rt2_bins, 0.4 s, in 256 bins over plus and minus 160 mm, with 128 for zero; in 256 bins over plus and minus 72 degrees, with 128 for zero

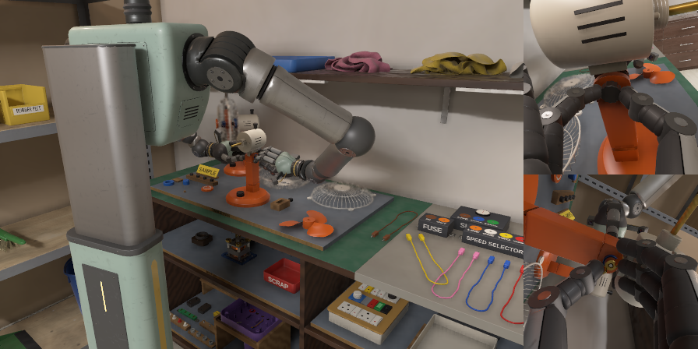R 520 -97 953, 23 97 0, -45 10 88, 13, tips 0 -16 145, 23 15 146, 0 15 146, -23 14 147. L 551 -9 957, -18 -98 2, -95 17 -26, 14, tips 0 17 144, 23 -87 142, 0 -15 146, -23 -87 142. Base. Camera -755 -717 1369, 85 42 -31, 43 -90 -2

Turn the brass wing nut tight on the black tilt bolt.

0 133 127 123 105 51 137 228 128 128 128 128 128 128 128 128 128 128 128 128 128 128 128 128 128 128 255 128 128 128 128 128 128 128 128 128 128 128 128 128 128 128
